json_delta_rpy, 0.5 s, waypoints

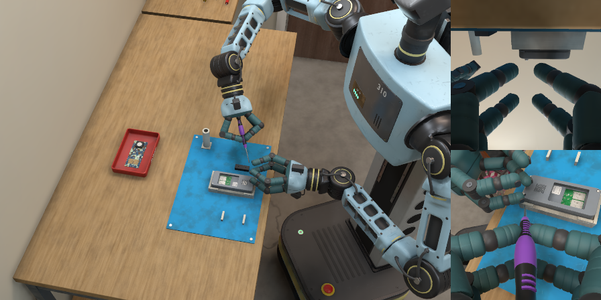R 391 -114 70, 1 75 -66, 98 -13 -13, 3, tips 18 -10 107, 19 9 108, -19 5 109, -19 -5 109. L 389 -26 58, 88 -48 -3, 48 88 0, 14, tips 19 15 131, 19 -15 131, -19 -15 131, -19 15 131. Base. Camera 707 680 1135, -19 -59 -79, -95 31 0

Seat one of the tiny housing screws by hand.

{"right": {"position": {"x": 0.0, "y": -0.2, "z": 0.0}, "grip": 0.00, "thumb": {"thumb_x": -1.0, "thumb_y": 9.8, "thumb_z": -8.1}, "index": {"index_x": 7.0, "index_y": -15.0, "index_z": -14.0}, "middle": {"middle_x": 0.0, "middle_y": -17.4, "middle_z": -17.3}, "ring": {"ring_x": 0.0, "ring_y": 17.2, "ring_z": -17.3}}, "left": {"position": {"x": -0.1, "y": 2.0, "z": -0.5}, "rotation": {"roll": 0.0, "pitch": -0.1, "yaw": 0.0}, "grip": 0.08, "thumb": {"thumb_x": 0.0, "thumb_y": -3.0, "thumb_z": -1.0}, "index": {"index_x": 0.0, "index_y": 4.0, "index_z": -1.0}, "middle": {"middle_x": 0.0, "middle_y": 4.0, "middle_z": -1.0}, "ring": {"ring_x": 0.0, "ring_y": -4.0, "ring_z": -1.0}}}
